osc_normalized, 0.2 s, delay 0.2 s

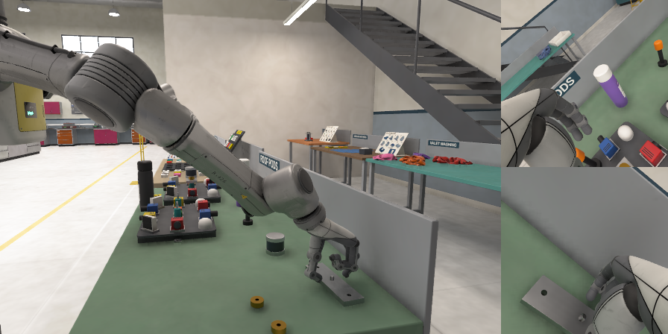R 777 -461 17, 0 0 -100, 100 -1 0, 32, tips 14 17 124, 16 84 125, 6 47 80, -11 44 72. L 586 390 259, 0 0 -100, -94 35 1, 45, tips 14 -20 134, 26 -81 136, 7 -82 136, -11 -43 71. Base. Camera 422 -1015 349, 30 94 -15, 95 -30 -1

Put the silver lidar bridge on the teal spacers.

[-0.003, 0.000, -0.007, 0.000, 0.000, 0.000, 0.37, 0.000, 0.000, 0.000, 0.000, 0.000, 0.000, 0.000, 0.000, 0.000, 0.000, 0.000, 0.000, 0.000, 0.000, 0.000, 0.000, 0.000, 0.000, 0.14, 0.000, 0.000, 0.000, 0.000, 0.000, 0.000, 0.000, 0.000, 0.000, 0.000, 0.000, 0.000, 0.000, 0.000, 0.000]
